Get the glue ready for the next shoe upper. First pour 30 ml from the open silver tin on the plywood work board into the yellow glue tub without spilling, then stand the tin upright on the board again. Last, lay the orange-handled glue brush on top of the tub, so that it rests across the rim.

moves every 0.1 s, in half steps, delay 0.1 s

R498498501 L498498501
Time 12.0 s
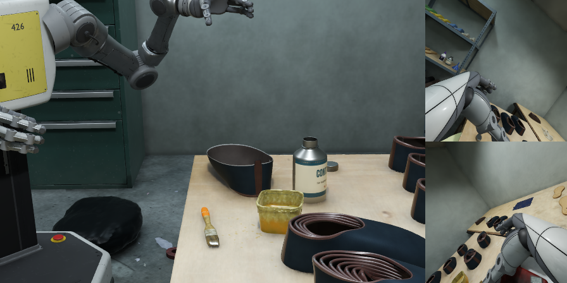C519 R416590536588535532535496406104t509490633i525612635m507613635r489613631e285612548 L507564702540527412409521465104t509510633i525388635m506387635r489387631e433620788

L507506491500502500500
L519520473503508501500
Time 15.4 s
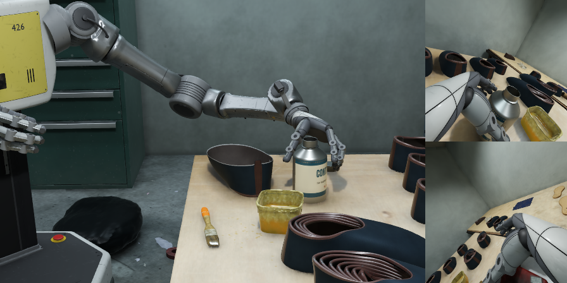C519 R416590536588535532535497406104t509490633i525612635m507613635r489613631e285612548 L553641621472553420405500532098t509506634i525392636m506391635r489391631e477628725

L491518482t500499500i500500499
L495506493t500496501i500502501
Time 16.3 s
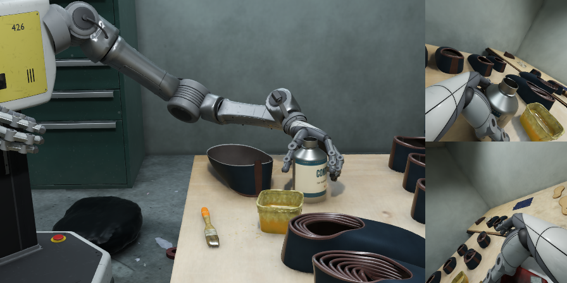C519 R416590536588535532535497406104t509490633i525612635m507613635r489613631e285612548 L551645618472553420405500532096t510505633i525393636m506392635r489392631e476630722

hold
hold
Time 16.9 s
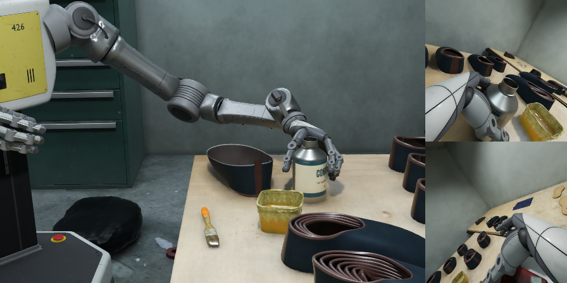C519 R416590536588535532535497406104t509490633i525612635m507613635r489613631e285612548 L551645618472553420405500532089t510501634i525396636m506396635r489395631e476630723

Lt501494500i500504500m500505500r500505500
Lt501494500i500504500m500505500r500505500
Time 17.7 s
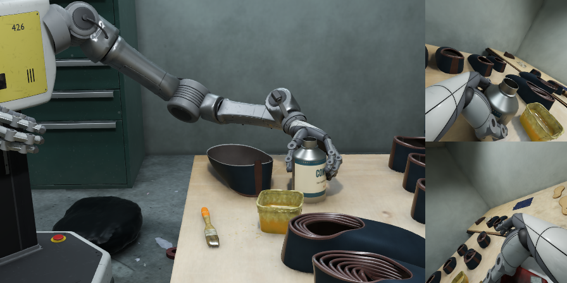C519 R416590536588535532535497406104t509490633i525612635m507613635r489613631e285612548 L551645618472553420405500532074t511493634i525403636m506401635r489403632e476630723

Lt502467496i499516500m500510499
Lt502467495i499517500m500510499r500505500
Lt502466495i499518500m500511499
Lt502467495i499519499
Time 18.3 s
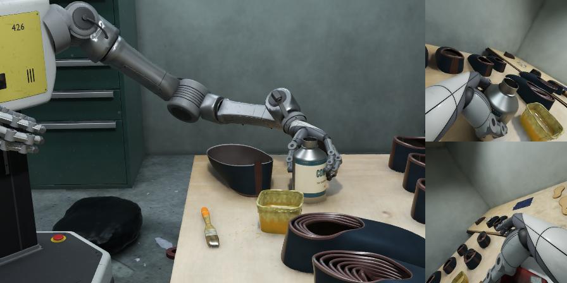C519 R416590536588535532535497406104t509490633i525612635m507613635r489613631e285612548 L551645618472553420405500532071t512490634i525404636m507403635r489404631e476630723

Lt502467494
L498492501t502467494r500506500
L498476501t502467494
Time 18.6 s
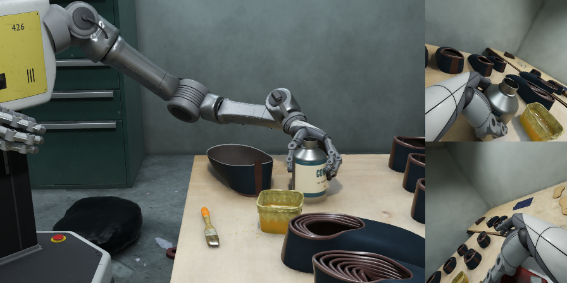C519 R416590536588535532535497406104t509490633i525612635m507613635r489613631e285612548 L551645618472553420405500532071t512490634i525404636m507403635r489404631e476630723

L497454499t502467494e512484502
L496432491502498495500t502467494e520472503
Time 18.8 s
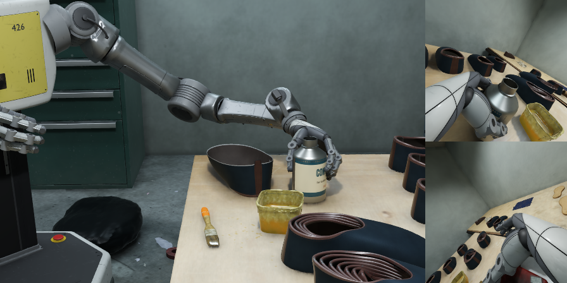C519 R416590536588535532535497406104t509490633i525612635m507613635r489613631e285612548 L551644618472553420405500532071t512490634i525404636m506403635r488404631e476629723

L494422479509496490500t502467495e527462502
L487434458515494483500t502467495e534454493
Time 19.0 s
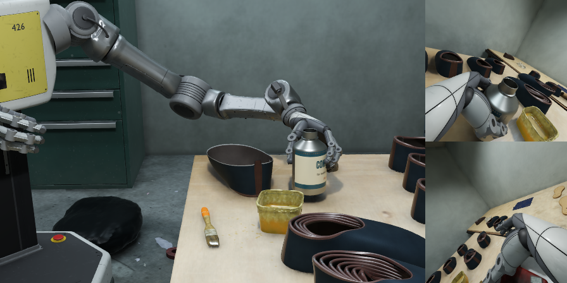C519 R416590536588535532535497406104t509490633i525612635m507613635r489613631e285612548 L551637617473554420405500532071t512490634i525404636m506403635r488404631e478627724

L485456441521494477500t502467494e534454478
L481472432524492473500t502466494i499518499e531460464
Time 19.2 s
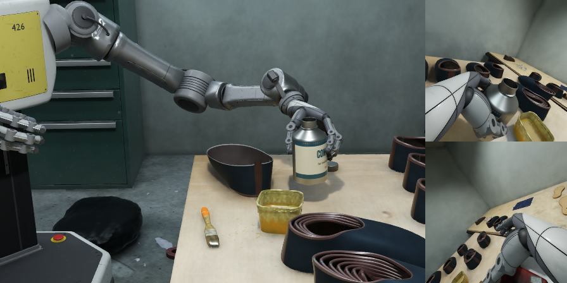C519 R416590536588535532535497406104t509490633i525612635m507613635r489613631e285612548 L550631613478559423405504530071t512491634i525404636m506403635r488404631e481622724

L482476434524492473500t502466494e524468454
L481480443524492473500t502466494
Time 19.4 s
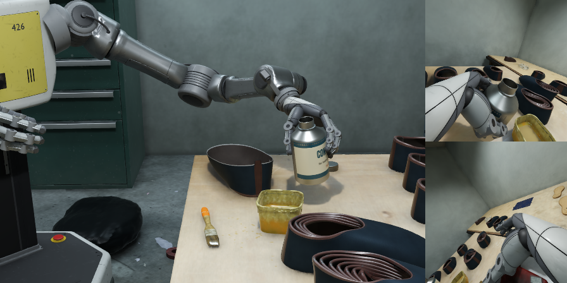C519 R416590536588535532535497406104t509490633i525612635m507613635r489613631e285612548 L549629606486568428405511528071t512491634i525404636m506403635r488404631e485618721

L484484455526494472500t502466494
L487492473526496472500t502466494r501505500
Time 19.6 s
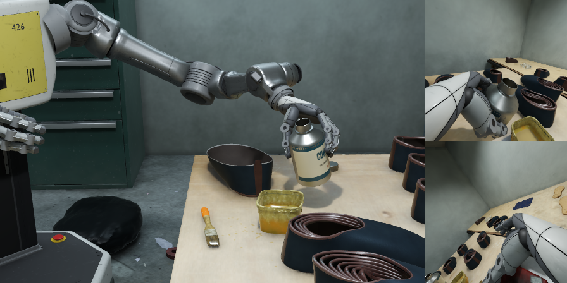C519 R416590536588535532535497406104t509490633i525612635m507613635r489613631e285612548 L548627600495574433405517526071t512491634i525404636m506403635r488405631e487615716

L488496486526498472500t502466494
L488500492526500474500t502466494
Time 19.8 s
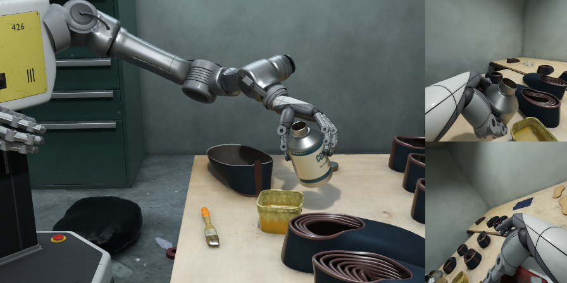C519 R416590536588535532535497406104t509490633i525612635m507613635r489613631e285612548 L547627597504580441407525526071t512491634i525404636m507403635r489405631e488613713

L488500492528502474500t502466494
L491500493528502474500t502466494
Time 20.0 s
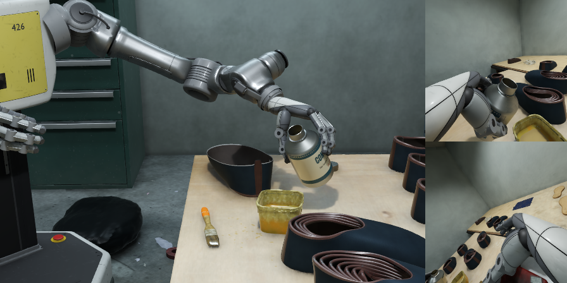C519 R416590536588535532535497406104t509490633i525612635m507613635r489613631e285612548 L546628596512585449409531529071t512491634i525404636m507403635r489405631e489611711

L491498495526500472500t502466494e503494475
L492498497526500472500t502466494
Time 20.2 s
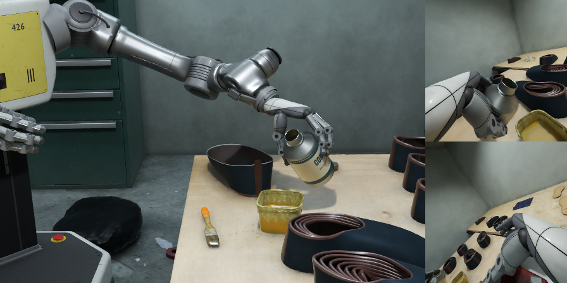C519 R416590536588535532535497406104t509490633i525612635m507613635r489613631e285612548 L546628596521588458413536533071t512491634i525404636m507403635r489405631e490610709

L495496498526500474500t502466494e508482477
L495494498526500474500t502466494i498518499e526440483
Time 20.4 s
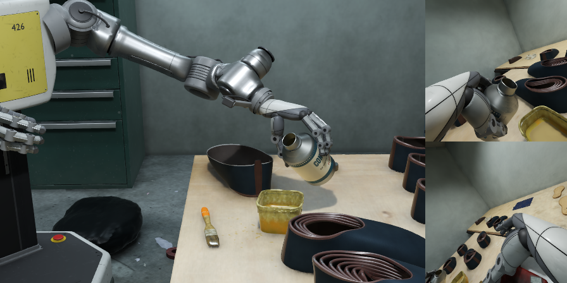C519 R416590536588535532535497406104t509490633i525612635m507613635r489613631e285612548 L545629595529589466417542536071t512491634i525404636m507403635r489405631e490609707

L494496496526500474500t502466494e540390486
L496496501526500474500t502466495e541360473
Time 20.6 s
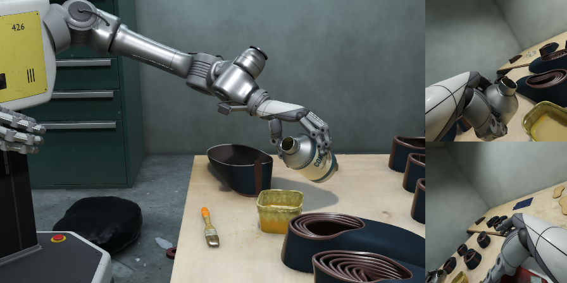C519 R416590536588535532535497406104t509490633i525612635m507613635r489613631e285612548 L545629595538589474421545541071t512491634i525404636m507403635r489405631e492604706

L500494504526500474500t502466495e530358462
L500494504527500476500t502466494e515374446
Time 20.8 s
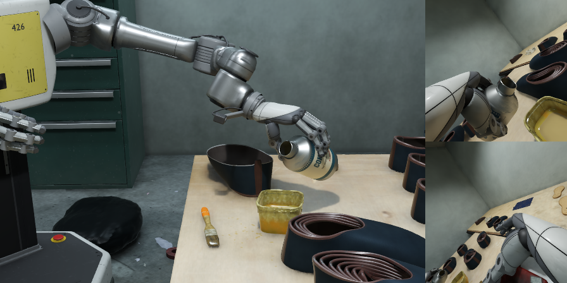C519 R416590536588535531535497406104t509490633i525612635m507613635r489613631e285612548 L545629595547587482425549545071t512491634i525404636m507403635r489405631e497590704

L499494503525500477500t502466494e504394440
L497494503520500481500t503463493i499520498m500513498r500505500e498422447
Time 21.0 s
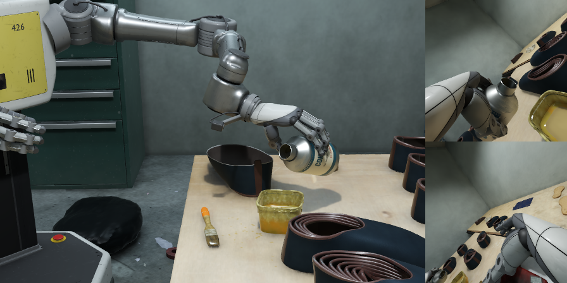C519 R416590536588535532535497406104t509490633i525612635m507613635r489613631e285612548 L546629595554583490430552550071t512491634i525405636m507403635r489405631e498576699

L497496503516500487500t503463494i499520499e495450457
L496496501510500494500t503463494
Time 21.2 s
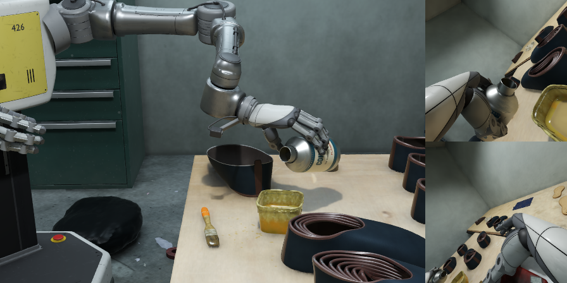C519 R416590536588535532535497406104t509490633i525612635m507613635r489613631e285613548 L546628596561579496434553553070t512491634i525405635m507404635r489405631e498567694

Lt503463494
L496500501502500499500t503463493
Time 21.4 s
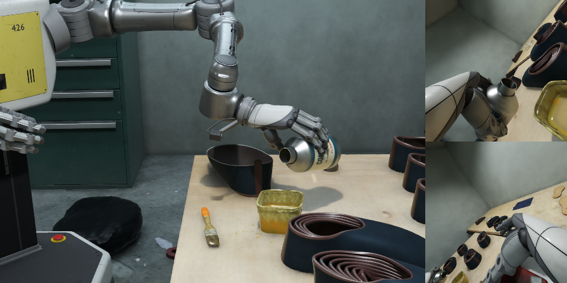C519 R416589536588535532535497406104t509490633i525612635m507613635r489613631e285612548 L547628596563578499436553555070t512491634i525405635m507404635r489405631e498564692

Lt503463493
Lt503463493
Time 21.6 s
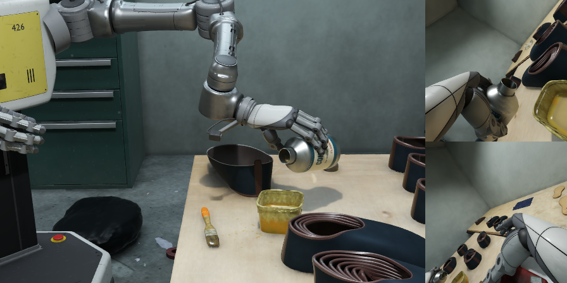C519 R416590536588535532535497406104t509490633i525612635m507613635r489613631e285612548 L546628596563578500436553556070t512491634i525405635m507404635r489405631e498564691

R499498503 Lt503463493
Lt503463493
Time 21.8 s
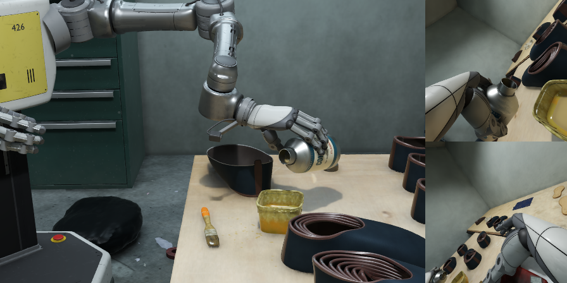C519 R416590536588535532535497406104t509490633i525612635m507613635r489613631e285612548 L546628596563577500436553556070t512491634i525405635m507404635r489405631e498564691

Lt503463493
Lt503463493
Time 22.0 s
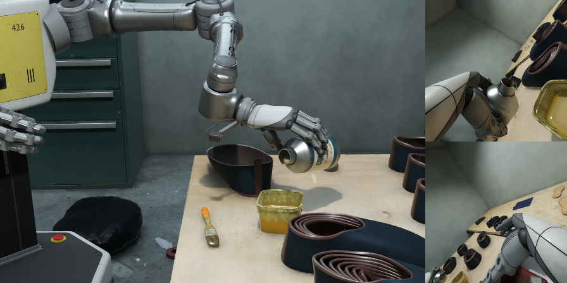C519 R416590536588535532535497406104t509490633i525612635m507613635r489613631e285612548 L546628596563577500436553556070t512491634i525405635m507404635r489405631e498564691

Lt503463493
Lt503463493
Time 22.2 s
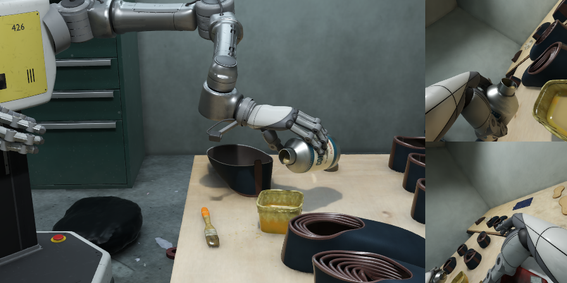C519 R416590536588535532535497406104t509490633i525612635m507613635r489613631e285612548 L546628596563577500436552556070t512491634i525405635m507404635r489405631e498564691

Lt503463493
Lt503463493
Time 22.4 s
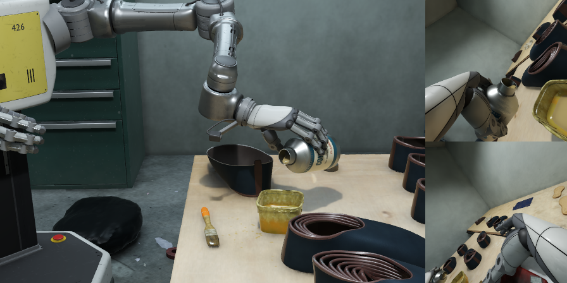C519 R416590536588535532535497406104t509490633i525612635m507613635r489613631e285612548 L546628596563577500436552556070t512491634i525405635m507404635r489405631e498564691

Lt503463493
L498496501501500497500t503463493
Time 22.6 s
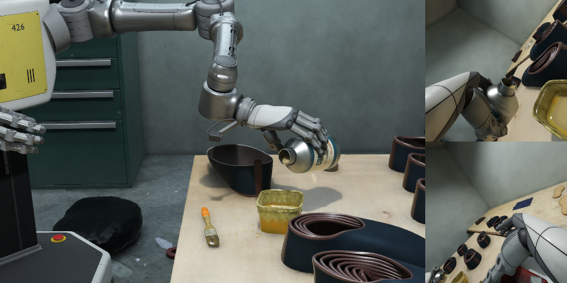C519 R416590536588535532535497406104t509490633i525612635m507613635r489613631e285612548 L546628596563577500436552556070t512491634i525405635m507404635r489405631e498564691

L494496496508500493500t503463493e494484470
L490496491514500486500t503463493e488468449
